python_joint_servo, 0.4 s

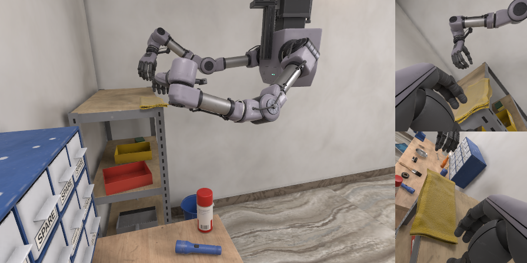R joints 77 -6 51 35 -105 -54, 697 -98 1402, 8 3 -100, 26 96 5, 32, tips 15 23 125, 23 70 125, 5 71 125, -13 71 122, -33 71 109. L joints 46 33 61 -83 92 110, 592 290 1361, 20 -55 -81, -27 76 -59, 40, tips 15 -20 124, 23 -74 125, 5 -74 125, -13 -75 122, -34 -75 109. Torso joints 680. Base. Camera 559 1126 1492, -8 -95 -31, -100 9 -2
right.servo_j([1.343, -0.110, 0.890, 0.617, -1.830, -0.937])
right.gripper.move(0.032)
right.move_thumb(0.015, 0.023, 0.125)
right.move_index(0.023, 0.070, 0.125)
right.move_middle(0.005, 0.071, 0.125)
right.move_ring(-0.013, 0.071, 0.122)
right.move_little(-0.033, 0.071, 0.109)
left.servo_j([0.798, 0.572, 1.060, -1.455, 1.613, 1.914])
left.gripper.move(0.040)
left.move_thumb(0.015, -0.020, 0.124)
left.move_index(0.023, -0.074, 0.125)
left.move_middle(0.005, -0.074, 0.125)
left.move_ring(-0.013, -0.075, 0.122)
left.move_little(-0.034, -0.075, 0.109)
torso.move(0.680)
base.move(0.000, 0.000, 0.000)

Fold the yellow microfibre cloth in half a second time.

right.servo_j([1.341, -0.110, 0.894, 0.617, -1.834, -0.935])
right.move_index(0.023, 0.071, 0.125)
right.move_ring(-0.012, 0.070, 0.122)
left.servo_j([0.793, 0.574, 1.065, -1.452, 1.611, 1.917])
base.move(0.025, 0.032, -0.166)
